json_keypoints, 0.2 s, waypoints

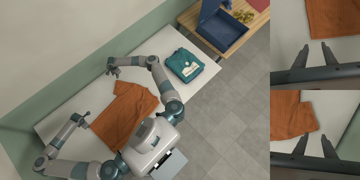R 700 -236 966, 0 0 -100, 99 17 0, 44. L 516 243 967, 0 0 -100, -99 -12 0, 45. Base. Camera 64 82 2425, 26 -23 -94, -67 -74 -1
{"right": {"points": [700.5, -236.3, 1086.1, 668.9, -241.8, 966.1, 731.9, -231.1, 966.0]}, "left": {"points": [516.6, 242.7, 1087.0, 484.1, 238.8, 967.1, 548.3, 246.4, 966.9]}, "base": [0.0, 0.0, 0.000]}

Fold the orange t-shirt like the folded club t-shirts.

{"right": {"points": [700.4, -235.4, 1070.9, 668.7, -241.0, 950.9, 731.7, -230.3, 950.8]}, "left": {"points": [516.1, 243.4, 1071.0, 483.9, 239.8, 951.1, 548.1, 247.0, 951.0]}, "base": [-0.5, 0.1, 0.000]}
